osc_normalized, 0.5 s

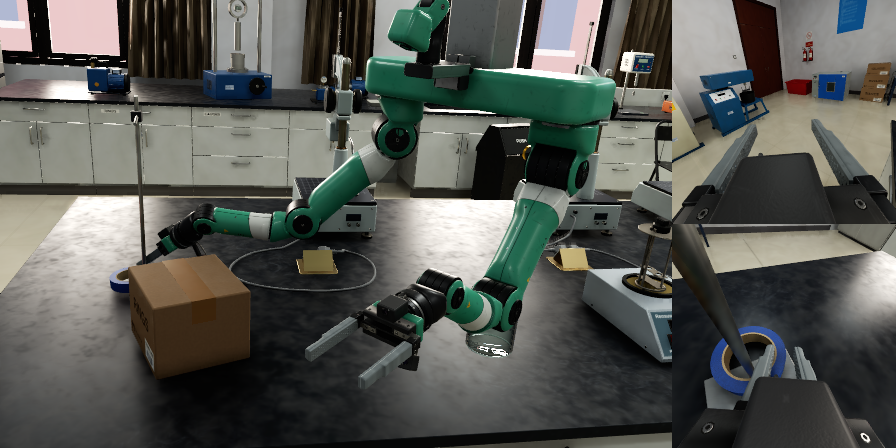R 374 -701 59, 26 -74 -62, -94 -35 3, 28. L 652 200 277, 99 0 -11, 0 -100 0, 80. Base. Camera 1192 630 711, -73 -60 -33, -65 75 6

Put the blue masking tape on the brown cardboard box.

[0.022, -0.039, -0.121, 0.024, -0.021, 0.042, 0.30, 0.000, 0.000, 0.000, 0.000, 0.000, 0.000, -1.00, 0.000, 0.000, 0.000]
